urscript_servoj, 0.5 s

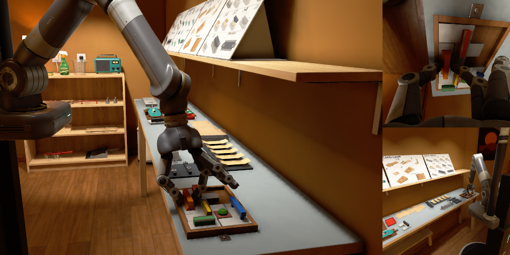R joints 20 40 -15 100 5 35 -61, 582 -332 48, 15 -14 -98, 97 19 12, 20, tips 0 -23 176, 30 115 165, 0 21 178, -30 117 163. Torso joints 724. Base. Camera 552 -1150 419, 5 97 -24, 100 -5 1
servoj([0.3416, 0.6911, -0.2671, 1.7458, 0.0851, 0.6139, -1.0653])
rq_move(221)
set_thumb([0.000, -0.023, 0.176])
set_index([0.030, 0.115, 0.165])
set_middle([0.000, 0.021, 0.178])
set_ring([-0.030, 0.117, 0.163])
set_torso([0.724])
set_base([0.000, 0.000, 0.0000])

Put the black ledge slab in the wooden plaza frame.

servoj([0.3138, 0.6463, -0.2844, 1.7624, 0.0616, 0.6479, -1.0481])
rq_move(186)
set_thumb([0.000, -0.033, 0.176])
set_index([0.030, 0.121, 0.160])
set_middle([0.000, 0.031, 0.178])
set_ring([-0.030, 0.125, 0.157])
set_base([0.000, 0.000, 0.0002])
